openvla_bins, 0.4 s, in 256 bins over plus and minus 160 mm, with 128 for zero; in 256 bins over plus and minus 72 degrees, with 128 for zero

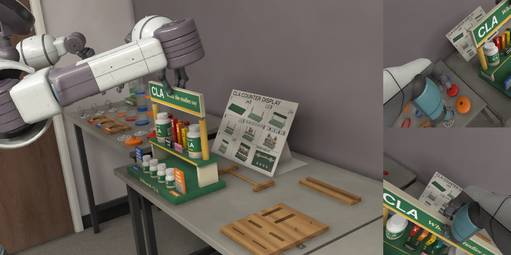R -70 -146 1801, 13 94 32, 84 -28 47, 10, tips 22 43 153, 33 74 155, 9 74 154. L -361 -170 2097, 10 95 29, -95 18 -25, 48, tips 22 -23 153, 34 -92 155, 9 -92 154. Base. Camera 744, -10 -95 -29

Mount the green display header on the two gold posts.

129 138 131 128 128 128 0 128 128 128 128 128 128 128 128 128 128 128 128 128 128 128 105 128 128 128 128 128 128 128 128 128 128 128 128
